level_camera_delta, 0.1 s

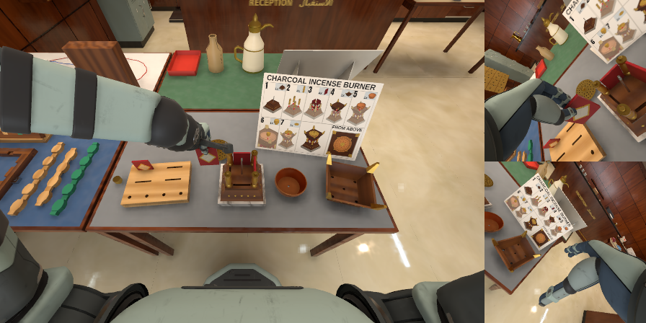R 472 239 179, 0 100 0, 0 0 100, 81, tips 13 -11 103, 20 89 104, 5 90 105, -9 34 55. L -102 416 328, 0 100 1, 3 1 -100, 1, tips 13 -32 104, 19 -45 105, 5 -45 105, -8 -36 47. Base. Head 0 55. Camera 657, 0 82 57, 100 0 0

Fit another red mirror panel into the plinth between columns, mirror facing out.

R500500500500500500500t500500500i500500500m500500500r500500500 L551465477500502500499t504479491i498510496m500510495r500500500 B500500500 E499500
